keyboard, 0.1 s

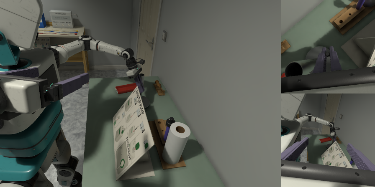R -188 212 346, 17 30 94, 98 -6 -16, 128. L 64 604 879, 42 89 -17, -37 0 -93, 12. Base. Camera 784, 5 58 81, 100 -9 0

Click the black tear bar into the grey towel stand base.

L> f2 x12
